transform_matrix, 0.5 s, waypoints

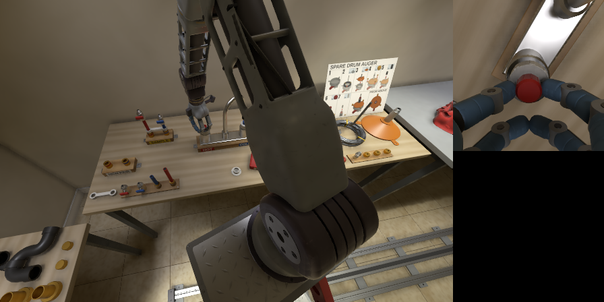R 750 2 142, 0 0 -100, -96 -27 0, 21, tips 18 -18 147, 18 19 147, -18 7 143, -18 -7 144. Base. Head -28 54. Camera 199 156 721, 53 -27 -81, -46 -89 0
matrix: 0.271 -0.963 -0.004 0.750 -0.963 -0.271 0.003 0.002 -0.004 0.003 -1.000 0.142; gripper: 0.021; thumb: 0.018 -0.018 0.147; index: 0.018 0.019 0.147; middle: -0.018 0.007 0.143; ring: -0.018 -0.007 0.144
base: 0.000 0.000 0.000
head: -0.481 0.936

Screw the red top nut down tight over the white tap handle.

matrix: 0.575 -0.818 0.002 0.745 -0.818 -0.575 0.001 -0.001 0.000 -0.002 -1.000 0.143; gripper: 0.035; thumb: 0.018 -0.024 0.146; index: 0.018 0.027 0.146; middle: -0.018 0.021 0.145; ring: -0.018 -0.021 0.146
head: -0.483 0.936
